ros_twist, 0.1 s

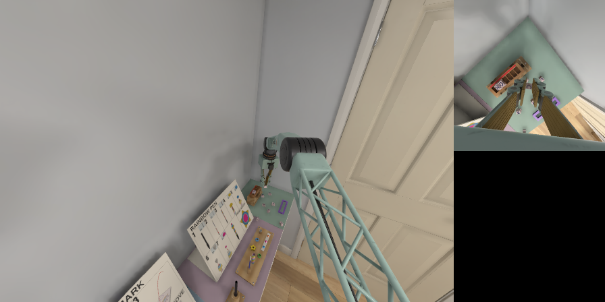R 988 517 125, 5 2 -100, 67 -74 2, 17. Base. Camera 57 260 863, 75 49 -45, 54 -84 0

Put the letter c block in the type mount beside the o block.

twist: {linear: {x: -0.080, y: 0.092, z: 0.005}, angular: {x: -0.01, y: -0.07, z: -1.26}}
gripper: {position: 0.000}
cmd_vel: {linear: {x: 0.000, y: 0.000}, angular: {z: 0.00}}
